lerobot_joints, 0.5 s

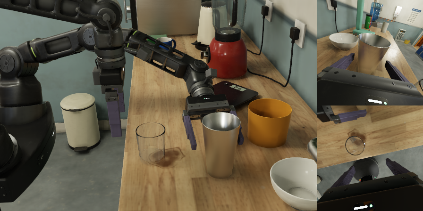R joints -84 13 -79 107 -8 73 7, 434 -199 158, 0 0 -100, 0 -100 0, 110. L joints -17 70 -6 49 65 58 74, 679 -208 81, 9 -94 -34, -100 -10 0, 110. Torso joints 543. Camera 535 -975 590, 0 89 -46, 100 -3 -5
{"right_j1.pos": -83.8, "right_j2.pos": 12.6, "right_j3.pos": -79.1, "right_j4.pos": 106.6, "right_j5.pos": -8.0, "right_j6.pos": 72.8, "right_j7.pos": 7.3, "right_grip.pos": 100, "left_j1.pos": -16.5, "left_j2.pos": 70.5, "left_j3.pos": -5.5, "left_j4.pos": 49.0, "left_j5.pos": 64.7, "left_j6.pos": 58.3, "left_j7.pos": 74.2, "left_grip.pos": 100, "t1.pos": 542.7}

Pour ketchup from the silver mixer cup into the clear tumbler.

{"right_j1.pos": -83.8, "right_j2.pos": 12.6, "right_j3.pos": -79.1, "right_j4.pos": 106.6, "right_j5.pos": -8.0, "right_j6.pos": 72.8, "right_j7.pos": 7.3, "right_grip.pos": 100, "left_j1.pos": -18.6, "left_j2.pos": 77.2, "left_j3.pos": -5.3, "left_j4.pos": 40.4, "left_j5.pos": 64.2, "left_j6.pos": 56.7, "left_j7.pos": 77.7, "left_grip.pos": 100, "t1.pos": 542.8}
